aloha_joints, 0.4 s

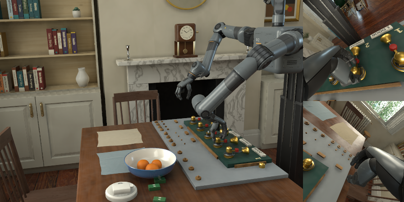R joints 77 91 -124 119 8 -26 101, 504 -323 181, -1 0 -100, 100 4 -1, 31, tips 17 23 123, 26 71 125, 6 71 124, -13 40 67. L joints 72 45 -117 61 -41 74 29, 466 208 88, -1 0 -100, 94 35 -1, 37, tips 18 -20 123, 26 -73 125, 6 -74 124, -13 -41 64. Torso joints 762. Base. Camera 1013 1601 654, -14 -96 -24, -99 16 -3
[1.260, 0.784, -2.049, 1.063, -0.723, 1.290, 0.498, 0.38, 0.018, -0.020, 0.123, 0.026, -0.073, 0.125, 0.006, -0.074, 0.124, -0.013, -0.041, 0.064, 1.346, 1.595, -2.162, 2.077, 0.142, -0.461, 1.767, 0.32, 0.017, 0.023, 0.123, 0.026, 0.071, 0.125, 0.006, 0.071, 0.124, -0.013, 0.040, 0.067, 0.762, 0.000, 0.000, 0.000]

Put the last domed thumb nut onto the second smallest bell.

[1.307, 0.906, -2.058, 1.202, -0.779, 1.293, 0.476, 0.37, 0.017, -0.021, 0.124, 0.026, -0.072, 0.125, 0.006, -0.072, 0.125, -0.013, -0.041, 0.066, 1.350, 1.594, -2.163, 2.081, 0.148, -0.466, 1.763, 0.32, 0.017, 0.023, 0.123, 0.026, 0.071, 0.124, 0.006, 0.071, 0.124, -0.013, 0.040, 0.067, 0.762, 0.000, 0.000, -0.001]
